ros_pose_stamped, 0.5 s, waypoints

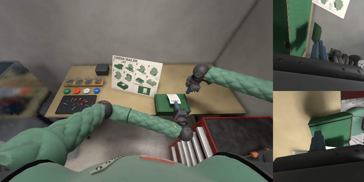R 606 -412 148, 0 0 -100, -100 3 0, 0. L 517 -300 136, 100 -3 -9, 9 0 100, 0. Base. Head -2 52. Camera 137 -11 791, 61 -2 -79, -4 -100 0
right_pose: {position: {x: 0.6060, y: -0.4117, z: 0.1476}, orientation: {x: -0.698, y: 0.716, z: 0.000, w: 0.001}}
right_gripper: {position: 0.0000}
left_pose: {position: {x: 0.5169, y: -0.2996, z: 0.1364}, orientation: {x: 0.530, y: 0.512, z: 0.471, w: 0.485}}
left_gripper: {position: 0.0000}
base: {forward: 0.0000, left: 0.0000, turn_left: 0.000}
head: {pan: -0.036, tilt: 0.907}

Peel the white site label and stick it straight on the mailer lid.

right_pose: {position: {x: 0.6054, y: -0.3222, z: 0.1207}, orientation: {x: -0.698, y: 0.716, z: 0.000, w: 0.001}}
right_gripper: {position: 0.0002}
left_pose: {position: {x: 0.5133, y: -0.2989, z: 0.1020}, orientation: {x: 0.530, y: 0.512, z: 0.471, w: 0.485}}
left_gripper: {position: 0.0001}
